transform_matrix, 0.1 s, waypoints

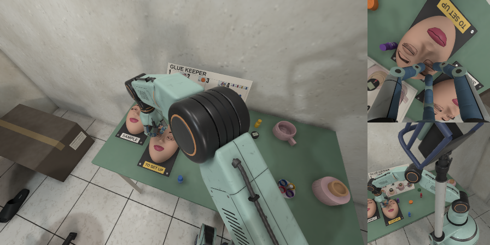R 364 468 100, -4 -12 -99, -16 98 -12, 20, tips 0 -17 147, 16 9 147, -16 10 146. Base. Camera 42 233 707, 55 18 -82, 31 -95 0
matrix: -0.987 -0.159 -0.039 0.364 -0.153 0.980 -0.124 0.468 0.058 -0.116 -0.992 0.100; gripper: 0.020; thumb: 0.000 -0.017 0.147; index: 0.016 0.009 0.147; middle: -0.016 0.010 0.146
base: 0.000 0.000 0.000

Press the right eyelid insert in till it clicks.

matrix: -0.987 -0.157 -0.022 0.364 -0.153 0.981 -0.118 0.468 0.040 -0.114 -0.993 0.098; gripper: 0.009; thumb: 0.000 -0.011 0.147; index: 0.011 0.007 0.147; middle: -0.011 0.007 0.146
